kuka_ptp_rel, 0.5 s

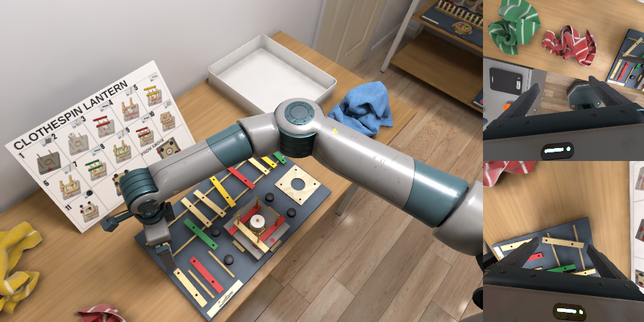R joints 87 21 -95 71 -90 83 7, 724 -128 57, -1 1 -100, 68 -73 -1, 125. L joints 111 35 -98 81 -74 97 -134, 678 245 304, 0 0 -100, 0 -100 0, 128. Torso joints 729. Base. Camera 444 99 898, 18 -52 -83, -93 -37 3

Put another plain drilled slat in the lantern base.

R: PTP_REL {A1 -0.26, A2 -0.10, A3 -0.07, A4 -0.12, A5 -0.16, A6 -0.23, A7 0.00}
L: PTP_REL {A1 -0.02, A2 -0.06, A3 -0.01, A4 -0.10, A5 0.00, A6 0.01, A7 -0.05}
